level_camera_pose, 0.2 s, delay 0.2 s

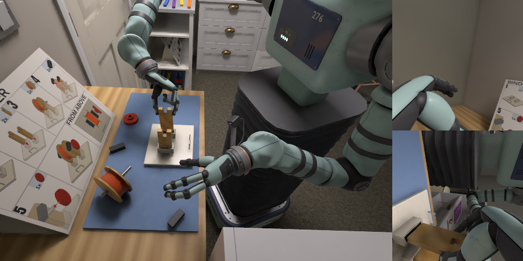R -71 425 448, 1 71 -70, 100 -3 -2, 22, tips 14 15 104, 13 62 106, 5 38 53. L -23 379 213, -94 34 7, 23 43 87, 81, tips 13 10 103, 18 -89 104, 3 -89 105. Base. Camera 548, 3 75 66, 100 -4 0
R482606362501571430600497498022t500500500i500500500m500500500 L494595303406534507523543587081t500500500i500500500m500500500 B500500500

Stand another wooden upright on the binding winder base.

R482607362501571430600497498007t501508499i501492499
